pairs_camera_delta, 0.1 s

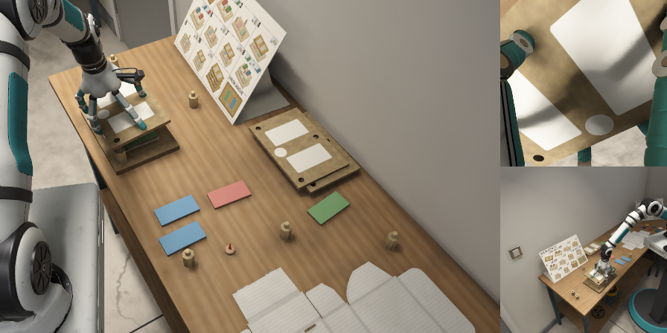R -352 -150 1254, 7 58 81, -84 47 -26, 136, tips 0 -81 146, 106 -35 135, 42 61 147, -42 60 147, -103 -34 137. Base. Camera 984, 4 -64 -77

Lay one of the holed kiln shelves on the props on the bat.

position x=+0 y=+5 z=+5 rotation rx=+0.8 ry=+0.0 rz=-0.6 grip=-15 thumb thumb_x=+0 thumb_y=+43 thumb_z=-2 index index_x=-6 index_y=+2 index_z=+5 middle middle_x=-1 middle_y=-35 middle_z=-2 ring ring_x=-1 ring_y=-35 ring_z=-3 little little_x=+2 little_y=+2 little_z=+2 | base forward=+0 left=+0 turn_left=+0.0
